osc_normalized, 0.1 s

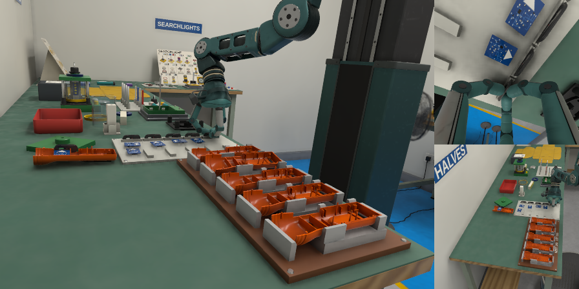R 244 -184 4, 1 -7 -100, 8 -99 7, 5, tips 0 -13 136, 8 5 133, -8 5 133. Base. Camera 537 634 225, -35 -90 -27, -94 34 8

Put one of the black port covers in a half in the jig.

[0.001, 0.000, 0.003, 0.000, 0.000, 0.000, 1.00, 0.000, 0.009, -0.006, 0.000, 0.000, 0.000, 0.006, -0.004, -0.003, 0.000, 0.000, 0.000]
